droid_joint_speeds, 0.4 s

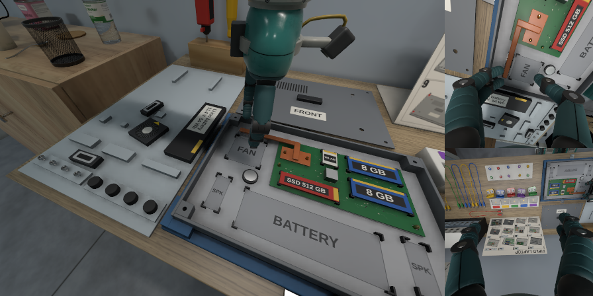R joints 150 92 -101 89 -61 115 119, 398 -388 485, 0 0 -100, 0 100 0, 126, tips 0 -75 146, 12 74 147, -12 74 147. L joints 94 44 -88 113 -100 74 -74, 387 56 63, 0 0 -100, -96 -27 0, 50, tips 0 34 145, 12 -33 146, -12 -33 147. Torso joints 454. Base. Head 22 49. Camera 179 29 236, 61 24 -75, 37 -93 0

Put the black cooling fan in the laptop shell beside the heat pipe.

[0.00, 0.00, 0.00, 0.00, 0.00, 0.00, 0.00, 0.00, 0.000, 0.000, 0.000, 0.000, 0.000, 0.000, 0.000, 0.000, 0.000, -0.21, 0.65, 0.05, 0.41, -0.10, -0.04, 0.97, 0.59, 0.000, 0.000, 0.000, 0.000, 0.000, 0.000, 0.000, 0.000, 0.000, 0.000, 0.000, 0.000, 0.000, 0.00, 0.00]
